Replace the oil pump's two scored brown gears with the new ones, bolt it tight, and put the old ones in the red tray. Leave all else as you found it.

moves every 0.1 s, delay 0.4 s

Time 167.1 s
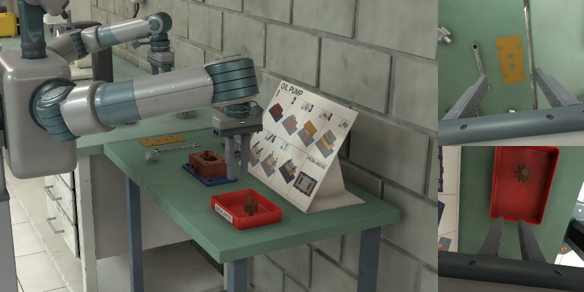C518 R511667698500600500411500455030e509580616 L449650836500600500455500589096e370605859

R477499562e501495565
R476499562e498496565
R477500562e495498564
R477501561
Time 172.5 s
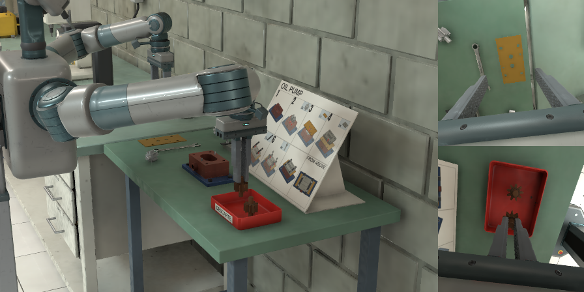C518 R515665682500600500411500454012e504583599 L449650836500600500455500589096e370605859

R499522500
R499521500
R499517500
R499511500
R499507499
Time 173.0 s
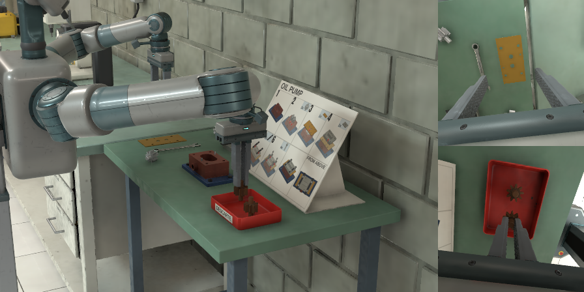C518 R515671682500600500411500454012e505586599 L449650836500600500455500589096e370605859

hold
hold
R500501499500501500518
hold
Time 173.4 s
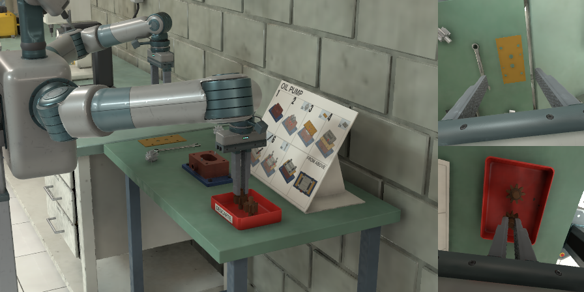C518 R515675682500600500411500454012e506588600 L449650836500600500455500589096e370605859

hold
R499501500
hold
hold
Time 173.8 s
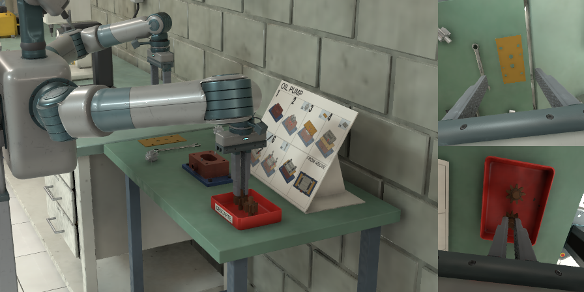C518 R515675682500600500411500455030e506588599 L449650836500600500455500589096e370605859

hold
hold
R499501500
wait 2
R499495500
R499489501
R498481506501504500500e498487502
R498479515502509500500
R496482534505521501500
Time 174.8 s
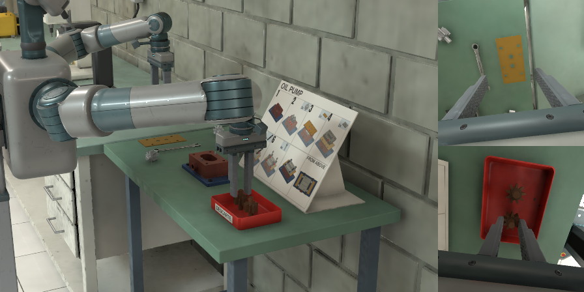C518 R515675682500600500411500455030e506588600 L449650836500600500455500589096e370605859

R495488553507532502500
R494493565509541504500e514492543
R494495570509544505500e514492547
R493495570510544506500e512493547
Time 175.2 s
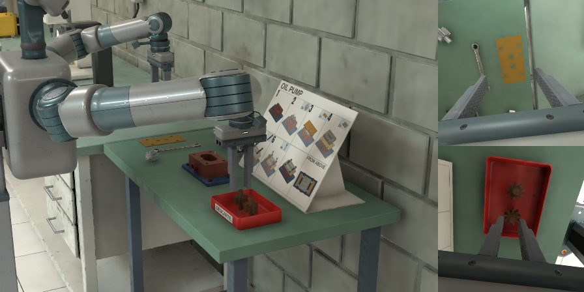C518 R515669685500600501408500460030e506584602 L449650836500600500455500589096e370606859

R493495570510543507500e510494547
R493495570510543509500
R493494570509543510500
R493494571509543512500
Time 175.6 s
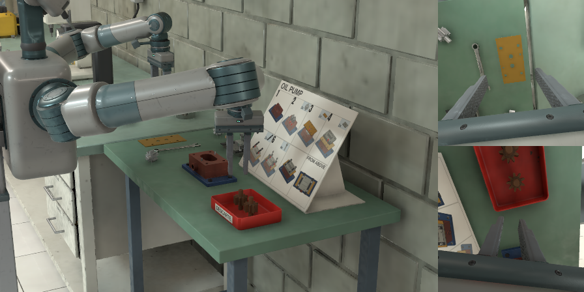C518 R512666709498599512401497512030e510582618 L449650836500600500455500589096e370605859

R494494571509543512500
R494494570509543513500e501498548
R494494570509542515500e499497548
R493494570508542516500e497497548
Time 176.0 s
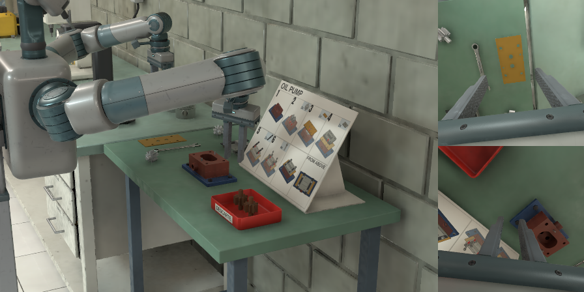C518 R510664730496597522416485553030e513581635 L449650836500600500455500589096e370605859

R494494570508541517500
R494494570508541518500
R494494570508540519500
R494494570508540521500
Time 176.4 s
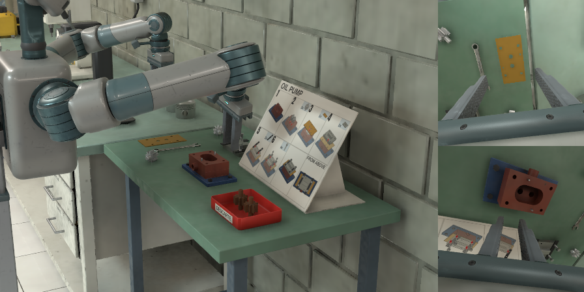C518 R508662755494594533456468584030e513580651 L449650836500600500455500589096e370605859

R494495569508539522500
R494500568508538523500
R495506567508538524500
R495514566507537525500
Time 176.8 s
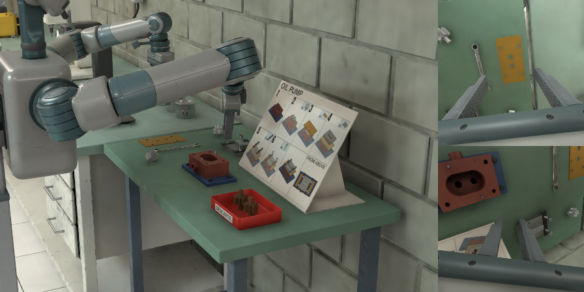C518 R506660779493590544507457590030e510581668 L449650836500600500455500589096e370605859

R495521564507536526500
R495525563507535527500
R495527563507535528500
R496528563506535529500
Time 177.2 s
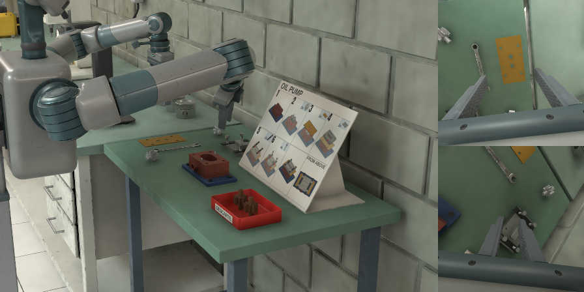C518 R503661805490583555562461569030e506587685 L449650836500600500455500589096e370605859

R495527560506532528500
R496524546505523520500
R497519530503512510500
R500511514
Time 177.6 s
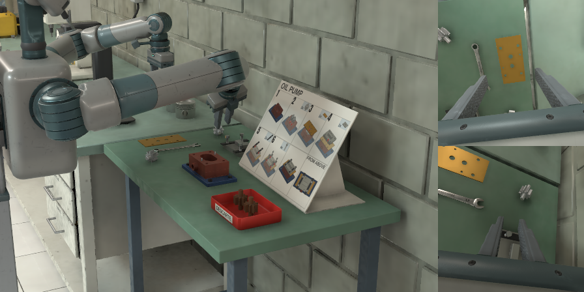C518 R501669827488575565592484535030e500599701 L449650836500600500455500589096e370605859

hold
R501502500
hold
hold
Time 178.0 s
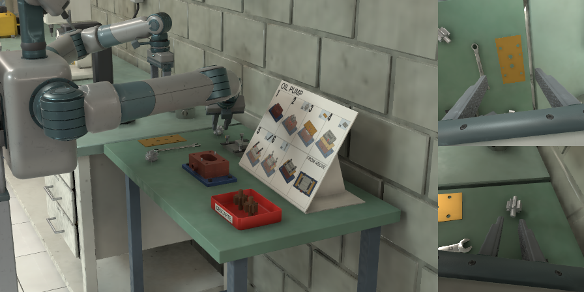C518 R500676840488571569599501515030e493609712 L449650836500600500455500589096e370605859

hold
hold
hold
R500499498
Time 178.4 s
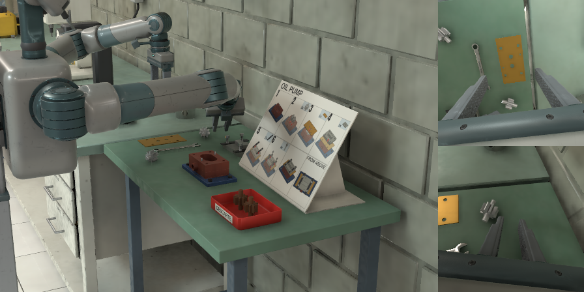C518 R500677841489571570599501515030e492610712 L449650836500600500455500589096e370605859

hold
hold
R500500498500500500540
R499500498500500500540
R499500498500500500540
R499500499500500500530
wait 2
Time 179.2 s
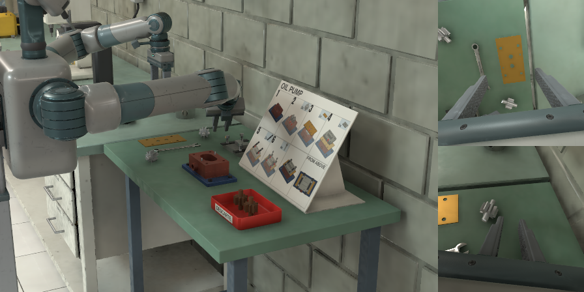C518 R500677840489571569599501515070e493610712 L449650836500600500455500589096e370605859

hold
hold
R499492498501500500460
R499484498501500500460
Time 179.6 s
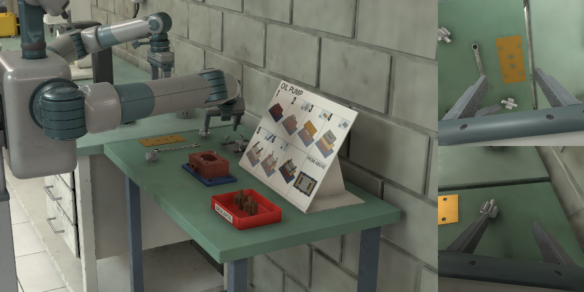C518 R500677840489571569599501515090e492610712 L449650836500600500455500589096e370605859

R500471498500500500460
R500465498500500500480
R500465499
R499472498
R499483499
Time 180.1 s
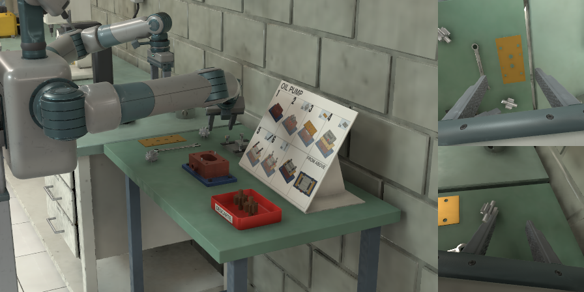C518 R500672840489571570599500515035e493607711 L449650836500600500455500589096e370605859

hold
hold
hold
hold
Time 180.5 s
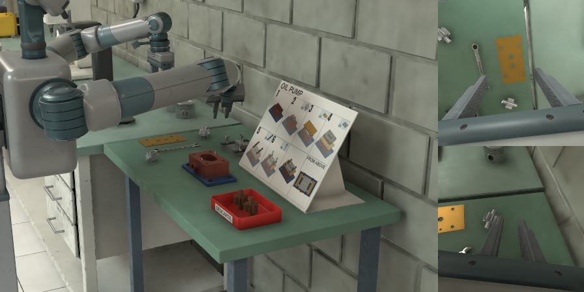C518 R500663840489571570599500515030e493600710 L449650836500600500455500589096e370605859

R502496488 L502502498501493499460
R505491476 L505503498503485499460
R509483459 L508506498505473499460
R512478446 L511508497507464498474
R513474439 L512510498508458497500
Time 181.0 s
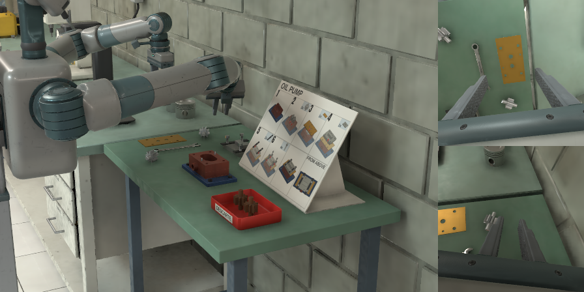C518 R500662840489571570599501515030e493599710 L449651836500600500454500589084e370605859

R514474436 L513510498508457496500e517498497
R515474436 L514510498508456495500
R518474437 L514509498508456494500
R522473439 L514509498508456492500
